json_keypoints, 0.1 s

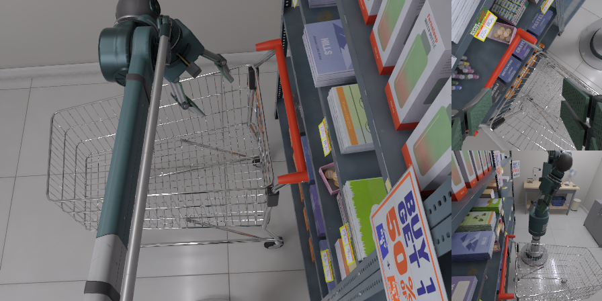R 335 -515 1414, -30 -24 -92, 13 95 -29, 100. Camera -153 -134 2381, 33 -27 -91, -73 -68 -6
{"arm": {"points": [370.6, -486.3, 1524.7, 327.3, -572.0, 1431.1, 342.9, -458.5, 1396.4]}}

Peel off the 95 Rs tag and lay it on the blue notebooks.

{"arm": {"points": [358.1, -486.9, 1499.3, 303.4, -561.8, 1413.3, 315.4, -490.1, 1380.2]}}
